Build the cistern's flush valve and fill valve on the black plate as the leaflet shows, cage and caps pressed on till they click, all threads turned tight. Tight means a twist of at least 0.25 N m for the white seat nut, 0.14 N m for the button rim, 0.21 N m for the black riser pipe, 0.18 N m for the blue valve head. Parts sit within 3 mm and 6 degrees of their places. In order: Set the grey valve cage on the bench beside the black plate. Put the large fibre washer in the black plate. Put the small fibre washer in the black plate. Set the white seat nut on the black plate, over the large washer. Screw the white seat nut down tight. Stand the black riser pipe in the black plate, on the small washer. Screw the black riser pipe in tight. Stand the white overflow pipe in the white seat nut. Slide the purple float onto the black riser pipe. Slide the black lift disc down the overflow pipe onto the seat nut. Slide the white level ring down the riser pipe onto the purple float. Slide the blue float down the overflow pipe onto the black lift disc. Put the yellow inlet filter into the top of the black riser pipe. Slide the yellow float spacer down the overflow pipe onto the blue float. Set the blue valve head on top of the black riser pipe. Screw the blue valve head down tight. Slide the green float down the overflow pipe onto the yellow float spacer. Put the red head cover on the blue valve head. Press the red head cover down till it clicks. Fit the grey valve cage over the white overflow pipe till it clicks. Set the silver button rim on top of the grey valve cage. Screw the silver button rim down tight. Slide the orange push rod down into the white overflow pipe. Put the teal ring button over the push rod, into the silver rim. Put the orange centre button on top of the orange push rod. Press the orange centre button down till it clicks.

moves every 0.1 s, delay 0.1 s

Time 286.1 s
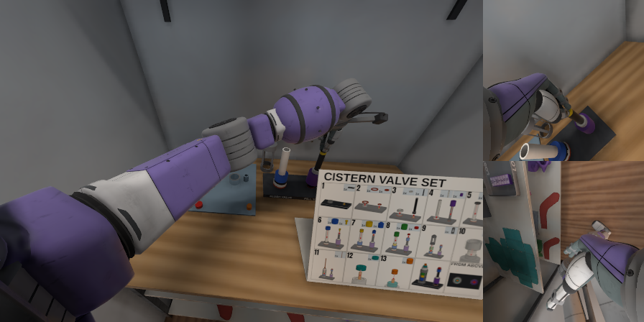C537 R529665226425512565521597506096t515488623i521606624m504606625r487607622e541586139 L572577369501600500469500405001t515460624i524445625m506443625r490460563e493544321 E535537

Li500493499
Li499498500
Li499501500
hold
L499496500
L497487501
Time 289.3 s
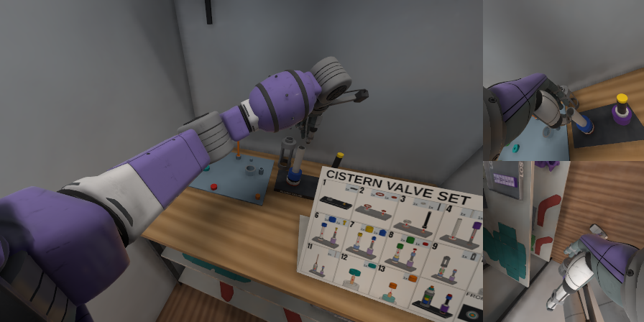C537 R529666226425512565521598506096t515488623i521606624m504606625r487607622e539586140 L554567372507600500492500400018t515469624i524437625m506437625r490460566e480543328 E535537

hold
hold
hold
hold
hold
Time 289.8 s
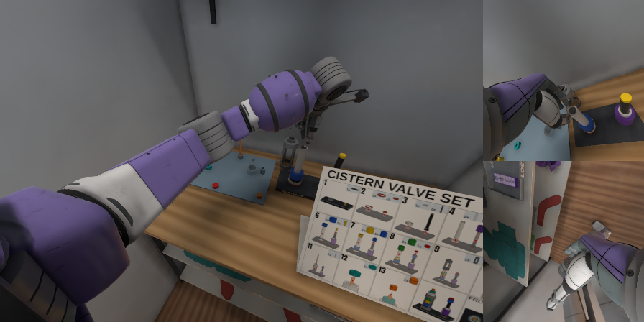C537 R529665226425512565521597506096t515488623i521606624m504606625r487607622e541586139 L555567372507600499492500400018t515469624i524437625m506437625r490460566e480543327 E535537

hold
hold
L488504502500499500500t500502500i500499500m500499500
L475509504500496499500t500507500i500493500m500493500
L462513506500492497500t500512500i500488500m500488500
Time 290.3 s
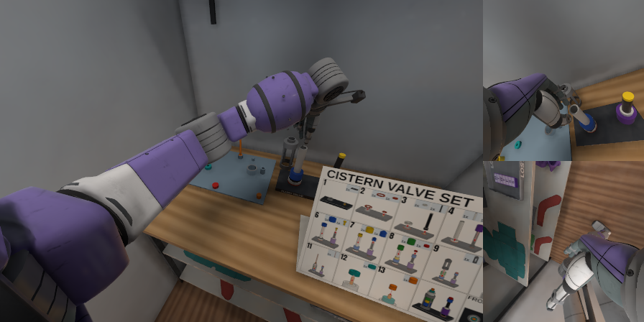C537 R529666226425512565521598506096t515488623i521606624m504606625r487607622e540586139 L551568372507600500493500400019t515470624i524436625m506436625r490460566e479544327 E535537

L454515507500487496500t500512500i500487500m500487500
L449517507500484495500
L447519507500482495500e455514500
L448518508500481495500t500502500i500499500
L451517507501481495500
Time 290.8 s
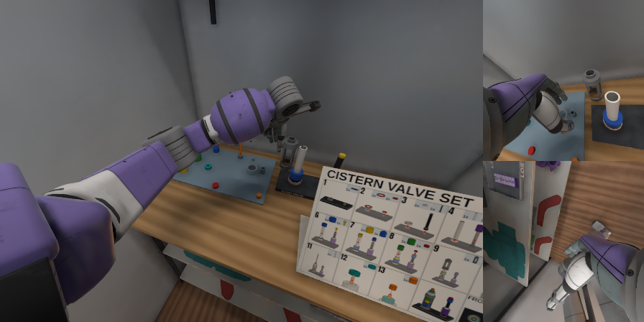C537 R529666226425512565521597506096t515488623i521606624m504606625r487607622e541586139 L527577376515599503519500402046t515483624i524422625m506422625r490460566e458553329 E535537

L452517506502481495500
L455516506502481495500
L455515506502481495500
L456516506502481495500e468504491
L457516506503481496500e470502491
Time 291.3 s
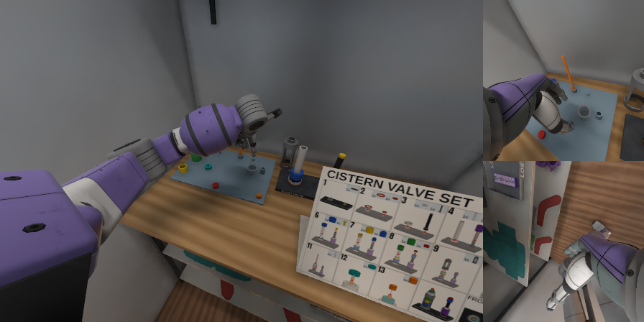C537 R529666226425512565521597506096t515488623i521606624m504606625r487607622e541586139 L504585379522597513551500414047t515484624i524422625m506422625r490460566e439558325 E535537

L457516506503481496500
L457515505504481496500
L457515505504481496500
L457516505504481496500
L457516506504481497500
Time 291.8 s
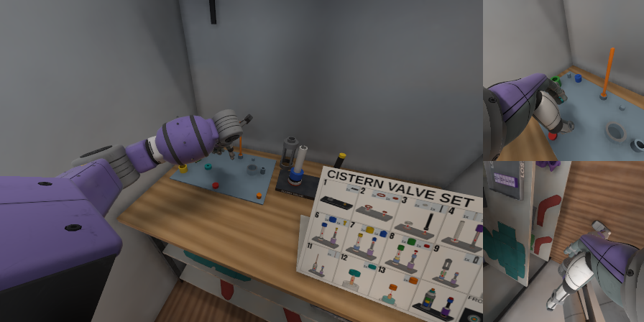C537 R529665226425512565521597506096t515488623i521606624m504606625r487607622e541586139 L481593383523594527577500436047t515484624i524422625m506422625r490460566e425559320 E535537

L457515506505481498500
L456516505505481498500e481495490
L454517505505481498500e482493491
L453517506505481498500
L452518506505482498500
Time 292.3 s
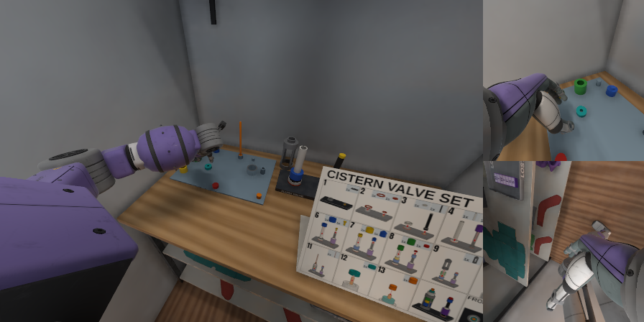C537 R529666226425512565521597506096t515488623i521606624m504606625r487607622e541586139 L458601386515590542594500466047t515484624i524422625m506422625r490460566e414558314 E535537

L451517507506482499500
L452517506505483500500
L458516506504486500500
L467512505503491500500
L476509504502495500500
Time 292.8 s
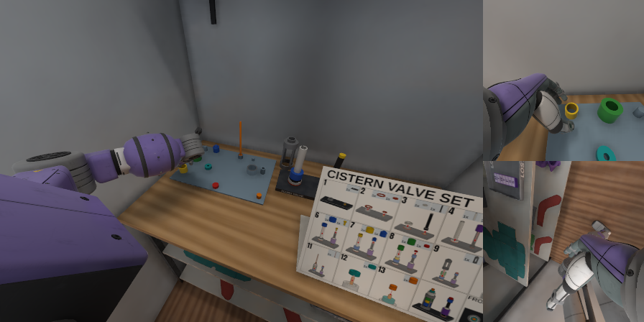C537 R529666226425512565521597506096t515488623i521606624m504606625r487607622e541586139 L434610390503585552600500493047t515484624i524422625m506422625r490460566e408556310 E535537

L486505502
hold
hold
hold
hold
L501506506
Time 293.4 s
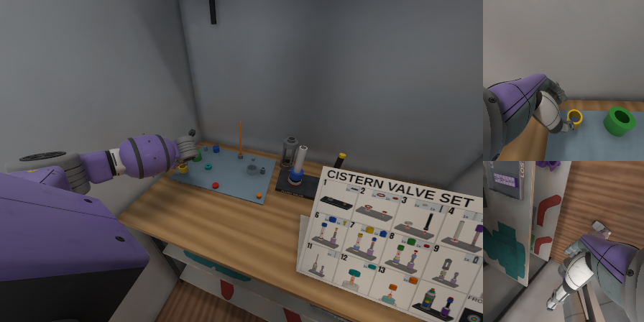C537 R529666226425512565521597506096t515488623i521606624m504606625r487607622e541586139 L429611391502585553600500496047t515484624i524422625m506422625r490460566e406555309 E535537

L501512513499500500500
L501519515
L501521512
L501521507
L500516503e506506502
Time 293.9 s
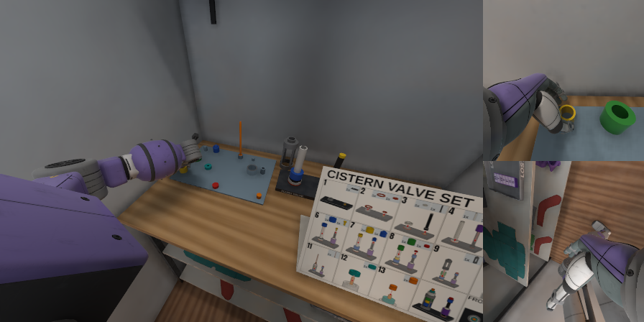C537 R529666226425512565521597506096t515488623i521606624m504606625r487607622e541586139 L429619396502585552600500496047t515484624i524422625m506422625r490460566e411561311 E535537

L500509500
L500502500
L500500500
hold
Lt500497500i500503500m500503500
Lt500495500i500505500m500505500
Lt500495500
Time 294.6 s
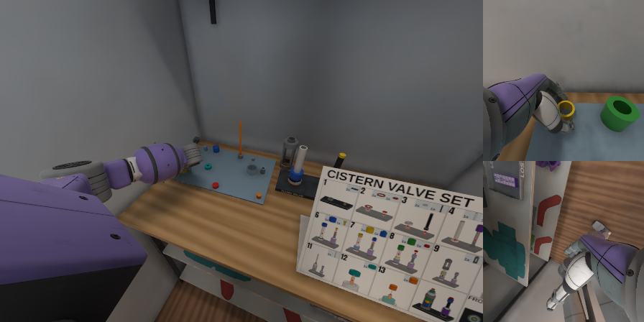C537 R529665226425512565521597506096t515488623i521606624m504606625r487607622e541586139 L429623397502585553600500496046t515484624i524423625m506422625r490460566e413563311 E535537

Lt500496500i500505500m500505500
Lt500496500i500505500m500505500
Lt500496500i500505500m500505500
Lt500501500i500505500m500502500
Lt500497499i500501499r500500499
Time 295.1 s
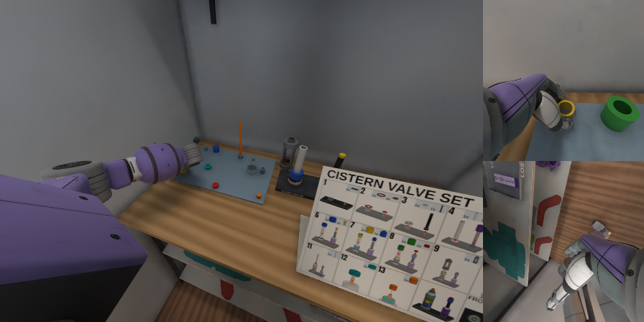C537 R529665226425512565521597506096t515488623i521606624m504606625r487607622e541586139 L429623397502585553600500496034t515479625i524430626m506430626r490460566e413563311 E535537

Lt501492498i499502499m500503498r500500497
Lt501492499i500500499m500502499
Lt500494499i500502500r500500497
Lr500500497
Lm500503499
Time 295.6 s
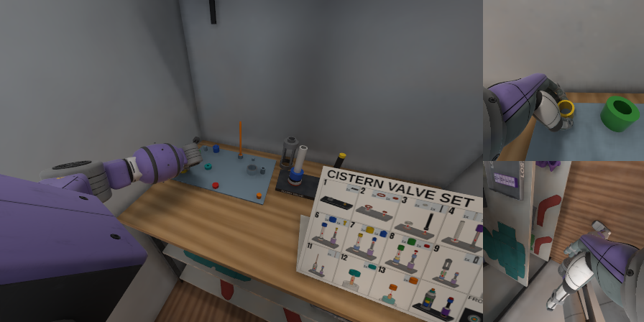C537 R529665226425512565521597506096t515488623i521606624m504606625r487607622e541586139 L429623397502585553600500496033t515477624i524430625m506430625r490460563e413563311 E535537

Lr500499498
Lr500499498
L501498500
L502489499i499503499r500499498
L506479498500501500500
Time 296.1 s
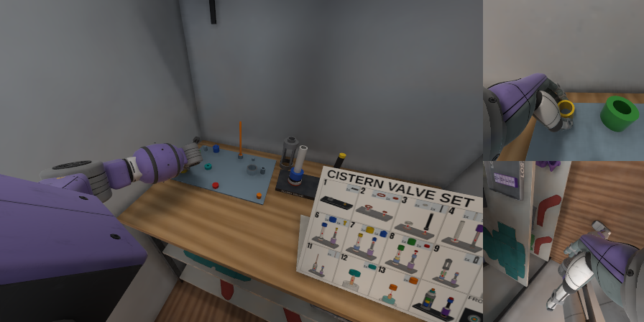C537 R529665226425512565521597506096t515488623i521606624m504606625r487607622e541586139 L429622397502585553600500496033t515478624i524430625m506430625r490459560e413563311 E535537

L517475495500505500500t501494499m500504499
L528477491500510500500
L536481489500513500500
L539484488500515500500t500493499
L535488489500511500500r500499499
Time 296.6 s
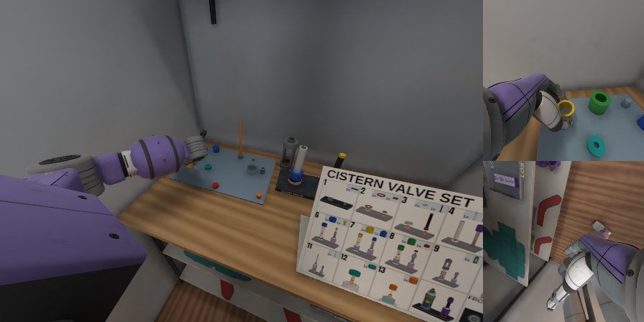C537 R529665226425512565521597506096t515488623i521606624m504606625r487607622e541586139 L442611393510585552598500482033t515478624i523430625m506430625r490458559e410559311 E535537

L528491491500507500500e505500504
L517495495i500503500
hold
hold
hold
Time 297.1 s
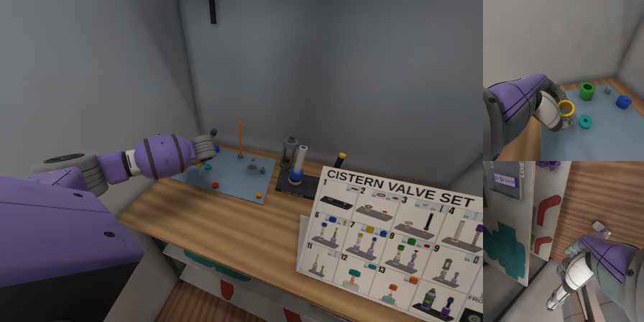C537 R529665226425512565521597506096t515488623i521606624m504606625r487607622e541586139 L452607390514585551596500473032t515478624i524430625m506430625r490457558e412559312 E535537

B500502497
B502508487
L500501501 B504516474
B507524461
L499502502 B508529453
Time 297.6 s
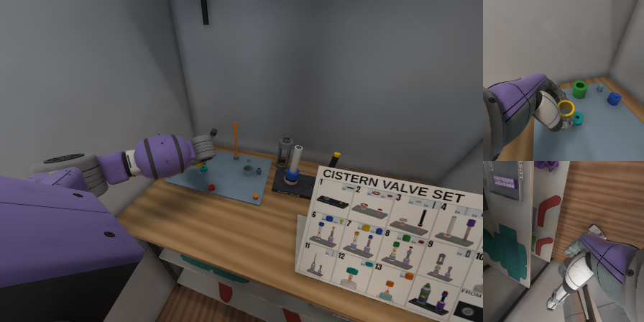C537 R529665226425512565521598506096t515488623i521606624m504606625r487607622e542586139 L452607390514585551596500473032t515478624i524430625m506430625r490457558e411559310 E535537

B509531448
B509531448
B509528453
B507523462
B504516474
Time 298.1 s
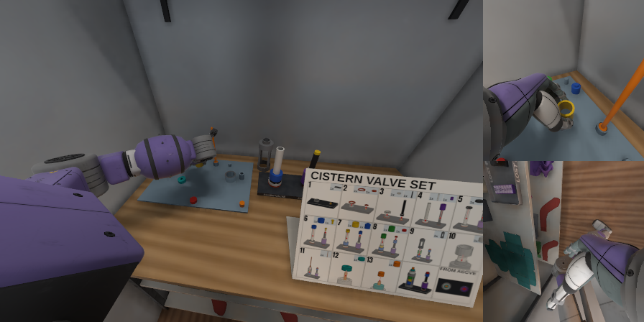C537 R529665225425513565522597506096t515488623i521606624m504606625r487607622e543586138 L452608390514585551596500473032t515478624i524430625m506430625r490457558e412559310 E535537

B502507487
hold
hold
hold
hold
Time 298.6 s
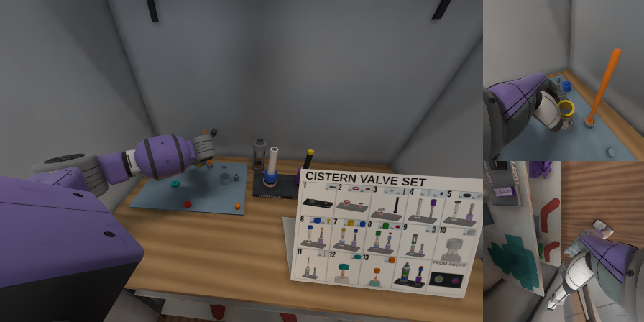C537 R529665226425512565521598506096t515488623i521606624m504606625r487607622e540586139 L452607390514585551596500473032t515478624i524430625m506430625r490457558e411559312 E535537

hold
hold
hold
L511494497500501500500
L523488493500503500500
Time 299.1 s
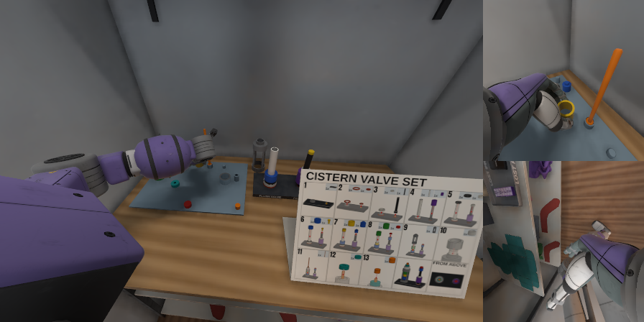C537 R529665226425512565521597506096t515488623i521606624m504606625r487607622e541586139 L452607390514585551596500473032t515478624i524430625m506430625r490457558e412559312 E535537

L535482489500507500500
L541479487500511500500
L546476486500514500500
L548475486500516500500
L548475486500518500500e515499509
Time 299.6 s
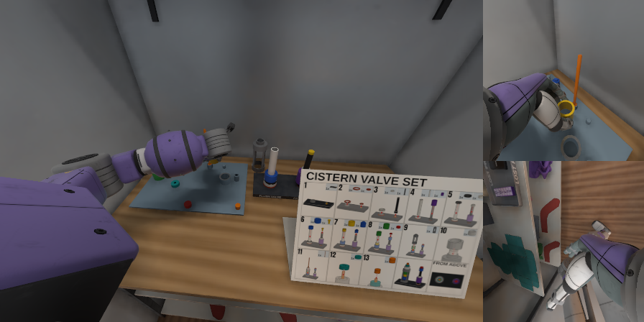C537 R529665226425512565521597506096t515488623i521606624m504606625r487607622e541586139 L472597383522585548590500457032t515478624i524430625m506430625r490457558e417561315 E535537

L550474486500519500500e516497510
L548474486500518500500
L548475486500518499500
L549475485500518499500
L549475485500518500500
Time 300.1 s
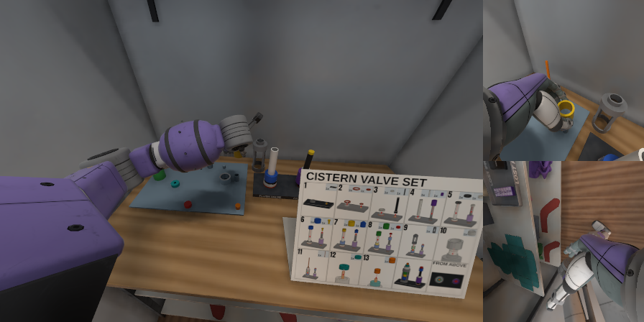C537 R529666226425512565521597506096t515488623i521606624m504606625r487607622e541586139 L498584376537585538572500430032t515478624i524430625m506430625r490457558e427561320 E535537

L546476487500515500500e528496511
L541479489500512500500e527495510
L531484491500508500500e523496507
L524488492500505499500
L512493496
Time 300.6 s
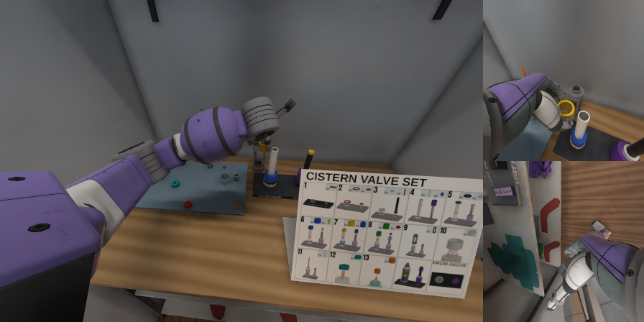C537 R529666226425512565521597506096t515488623i521606624m504606625r487607622e541586139 L519573369544585529555501416032t515478624i524430625m506430625r490457558e441560325 E535537

hold
L500499501
hold
hold
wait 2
L505503504503500496500
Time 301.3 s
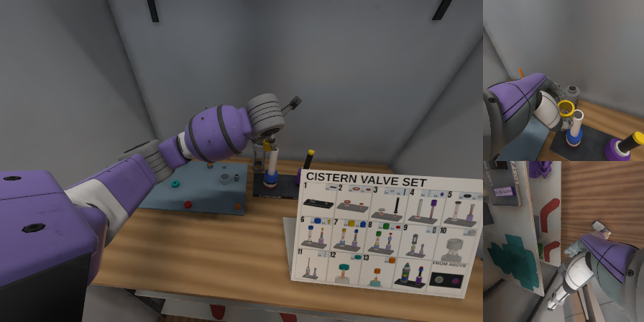C537 R529666226425512565521597506096t515488623i521606624m504606625r487607622e541586139 L521572369545585529554500416032t515478624i524430625m506430625r490457558e444560325 E535537

L511506507505500492500
L513508508506500490500
L512506507506500492500
L507504504504500495500
Li499504499m500503500
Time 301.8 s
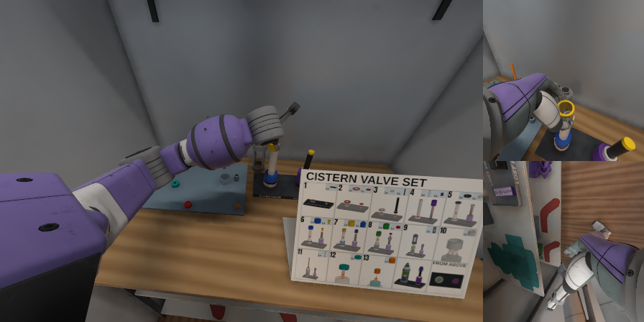C537 R529666226425512565521597506096t515488623i521606624m504606625r487607622e541586139 L526574372554576535554500416032t515478624i524430625m506430625r490457558e444563324 E535537

L500500500
hold
hold
L501502500
L502503501500500499500
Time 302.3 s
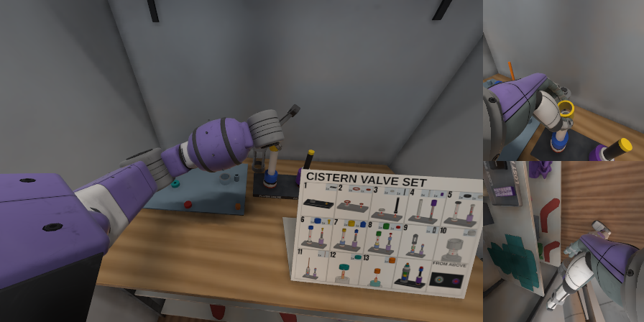C537 R529666226425512565521597506096t515488623i521606624m504606625r487607622e541586139 L527575372555575536554501416032t515478624i523431625m506430626r490457558e444564324 E535537

L502504501
L501504501
L501504501499500502500
L501505501497500504500
L502505501496500507500
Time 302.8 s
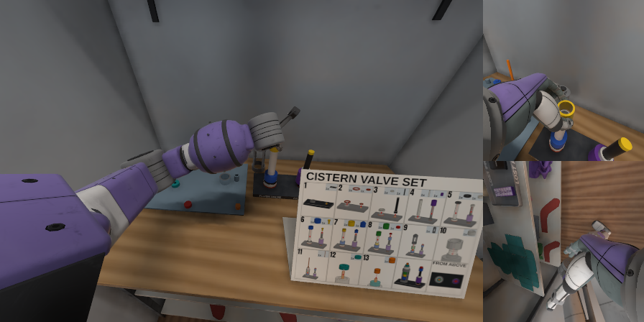C537 R529666226425512565521597506096t515488623i521606624m504606625r487607622e541586139 L528576373555575536554500416032t515478624i523431625m506430626r490457558e444565324 E535537

L503505501495500508500
L503503501495500507500
L502504501496500505500
L501504501498500503500
L500500500500500500500
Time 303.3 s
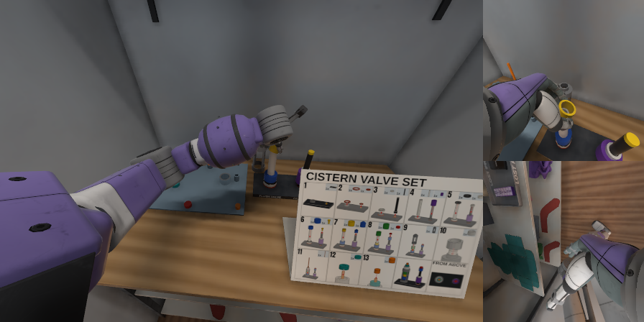C537 R529666226425512565521597506096t515488623i521606624m504606625r487607622e541586139 L528578373546583530554500416033t515478624i523431625m506430626r490457558e450563325 E535537

hold
hold
hold
hold
hold
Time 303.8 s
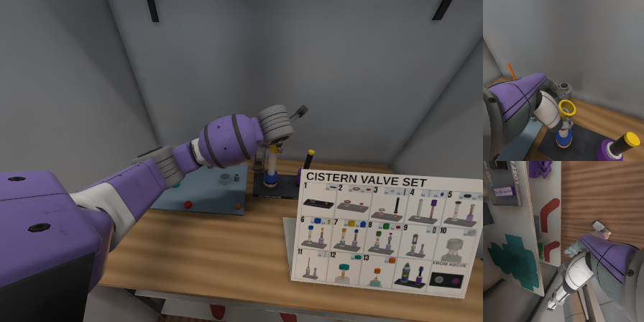C537 R529666226425512565521597506096t515488623i521606624m504606625r487607622e541586139 L528578373546583530554500416033t515478624i523431625m506430626r490457558e450563325 E535537

L499511500t499493499
L499524500
L500536501
L500540501t501494499i500503500m500503499
L500540500i500502500m500503499e496513493
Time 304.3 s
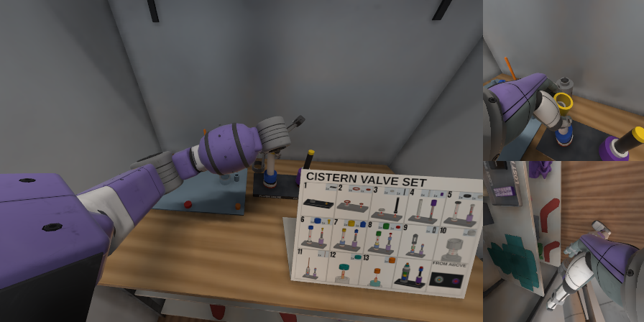C537 R529666226425512565521597506096t515488623i521606624m504606625r487607622e541586139 L528586373546583530554500416024t514472623i523434625m506433625r490457558e448567323 E535537

L500538500t500504501i501499501m500502500r500503509e497511494
L499530500i501503500m500499500
L499521500
L500511500i500505500
Li500504500
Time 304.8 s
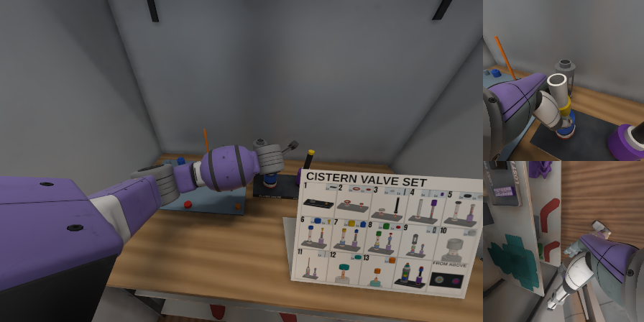C537 R529666226425512565521597506096t515488623i521606624m504606625r487607622e541586139 L528603373546583530554500416025t515475624i524437625m506433625r490460566e447573320 E535537

Li500504500
Lt500496500i499500500m500501500r500500499
Li499500500
Lt500498500
L500500500500501501500t500502500i501500500m500499500r500500501
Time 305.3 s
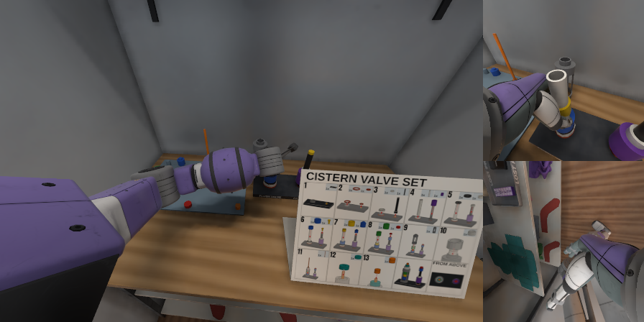C537 R529666226425512565521597506096t515488623i521606624m504606625r487607622e541586139 L528604373546583530554500416024t515474625i524438626m506433625r490460566e447573320 E535537

Lt500503500i501500500m500498500r500500501
Lt500504500i501498500m500497500
Lt500504500i500497500m500496500
Lt500506500i500493500m500494500
Lt501508500i499486500m500491500
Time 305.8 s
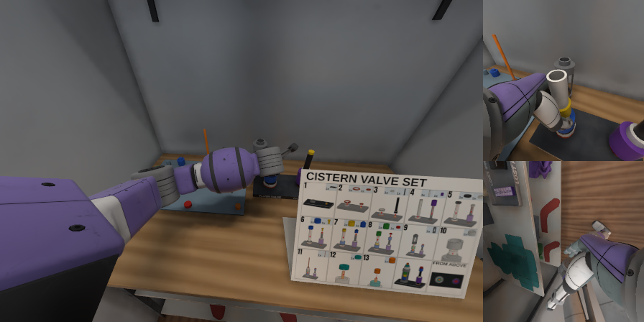C537 R529666226425512565521597506096t515488623i521606624m504606625r487607622e541586139 L528604373546584530553500415030t514478625i524436626m506430625r490460567e447573320 E535537

Lm500494501
Lt501503500
Lm500499500
Lt500499500
hold
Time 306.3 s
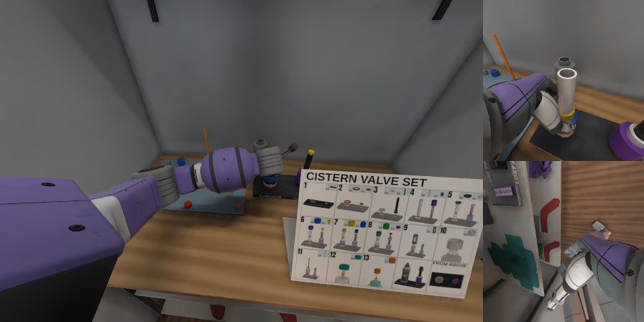C537 R529666226425512565521597506096t515488623i521606624m504606625r487607622e541586139 L528604373546584530553500415048t515485625i524422626m506422626r490460567e447573320 E535537

L500496500t500497500i500502500m500501500
L500485500t500493499i500504499m500504499r500499498
L500471500t500499500i500501500m500501500r500499500
L499459500m500501500e501484509
L497451501t500502500r500500501e502479511
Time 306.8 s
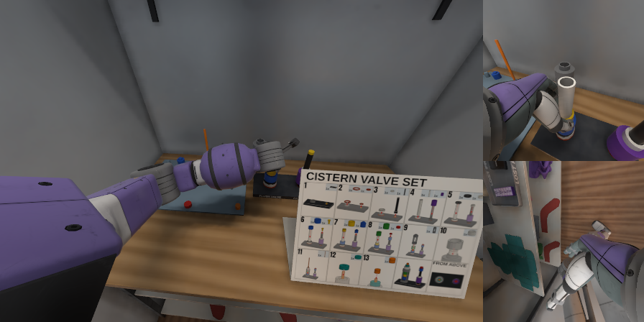C537 R529666226425512565521597506096t515488623i521606624m504606625r487607622e541586139 L528598373546584530554501416041t515480624i523425625m506424625r490460565e447571321 E535537

L492446503498500502500e502476511
L486446505497500504500e501474510
L478449508497500504500e495473509
L470455512497500505500e488474507
L461465515497500505500e480478504
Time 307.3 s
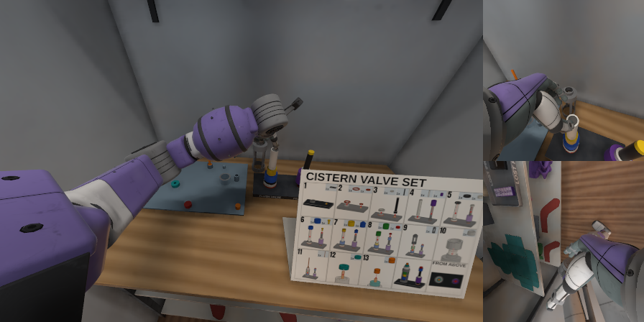C537 R529666226425512565521597506096t515488623i521606624m504606625r487607622e540586139 L522572375543586527554500416044t515482624i524424626m506424625r490459566e447559326 E535537

L455473518497500505500e473481500
L449484519496500505500
L449492519496500505500
L447500520496499506500
L448503520497500506500
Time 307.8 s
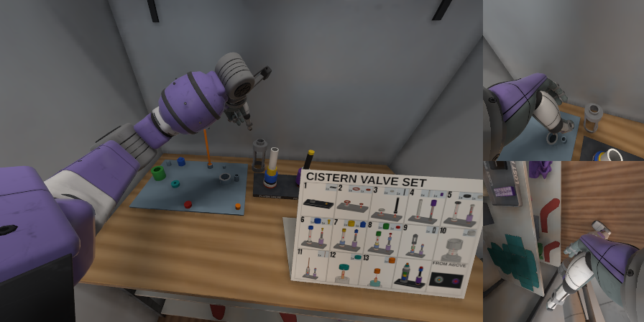C537 R529666226425512565521597506096t515488623i521606624m504606625r487607622e541586139 L498560384534591521554500416044t515482624i524424626m506424625r490459566e433550326 E535537

L446506520497500506500
L448507519497500506500e472490489
L447507520496499506500e475489489
L448506520496500506500
L447507520497500506500
